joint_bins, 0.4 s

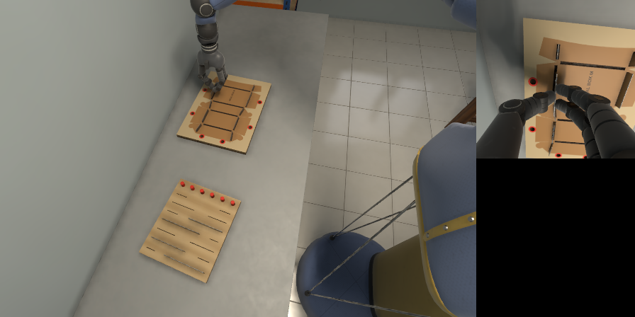R joints 91 53 -117 77 -62 9 -61, 820 -549 70, 1 6 -100, -100 7 0, 0, tips 0 -11 176, 15 9 177, -15 9 177. Torso joints 820. Base. Camera 495 257 904, 14 -48 -86, -97 -22 -4

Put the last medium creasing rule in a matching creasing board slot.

127 129 129 125 129 129 129 0 128 128 128 128 128 128 128 127 127 128 128 128 128
